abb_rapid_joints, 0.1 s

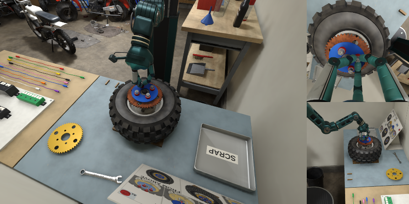R joints -6 28 84 -11 -74 -164, 593 36 219, 0 0 -100, -98 18 0, 9, tips 0 -12 152, 11 6 152, -11 6 152. Torso joints 835. Base. Camera 1006 174 615, -63 -13 -77, -22 98 1
MoveAbsJ [-6.2,27.7,84.5,-10.9,-73.7,-163.8], vmax, fine, tool0;
g_MoveTo 8.6;
Set_thumb [0.0,-12.4,152.1];
Set_index [10.9,6.3,151.8];
Set_middle [-11.1,6.4,152.0];
Set_torso [834.9];
Set_base [0.0,0.0,0.0];

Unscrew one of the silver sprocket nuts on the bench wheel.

MoveAbsJ [-8.3,29.0,82.3,-20.3,-76.8,-150.1], vmax, fine, tool0;
g_MoveTo 9.9;
Set_thumb [0.0,-12.8,151.7];
Set_index [11.4,6.0,151.4];
Set_middle [-11.6,6.1,151.6];
Set_base [0.1,0.0,0.0];
